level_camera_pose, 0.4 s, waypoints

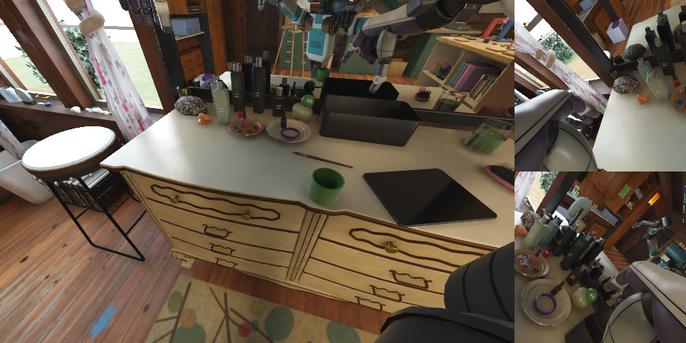R 232 118 465, -7 97 25, -33 -26 91, 65, tips 15 -10 122, 16 103 119, 6 37 87, -9 31 79, -18 32 71. L -172 24 416, 0 100 0, 51 0 -86, 93, tips 15 10 122, 21 -103 119, 4 -105 123, -13 -106 119, -28 -102 98. Camera 1262, 0 68 73, 100 0 0
R558529366493597525467474591065t500500500i500500500m500500500r500500500l500500500 L457506354500600500551500414093t500500500i500500500m500500500r500500500l500500500

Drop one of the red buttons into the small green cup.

R545540376499598520478480595047t500514499i499487503r500500499l500501500
